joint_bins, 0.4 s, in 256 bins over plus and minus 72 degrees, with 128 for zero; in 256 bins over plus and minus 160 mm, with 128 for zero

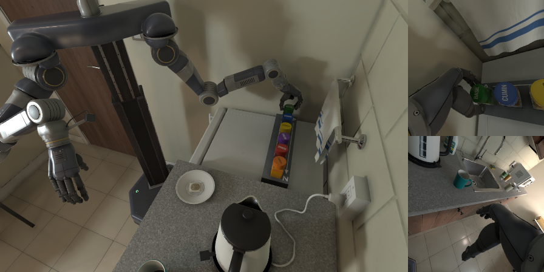R joints 52 63 -78 127 40 -97 58, 425 -158 241, 0 0 -100, 100 0 0, 96, tips 15 -12 123, 21 106 124, 4 106 125, -13 107 122, -28 104 102. L joints 86 37 -19 75 5 -75 12, 239 732 122, 0 -1 -100, -20 -98 1, 52, tips 14 -13 124, 24 -80 126, 7 -80 126, -10 -40 61, -22 -41 54. Torso joints 687. Base. Camera 910 113 791, -68 18 -71, 32 94 -7

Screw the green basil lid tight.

128 128 128 128 128 128 128 255 128 128 128 128 128 128 128 128 128 128 128 128 128 128 128 107 140 132 108 87 101 210 140 128 128 128 128 128 128 128 128 128 128 128 129 128 129 132 128 128 128 128
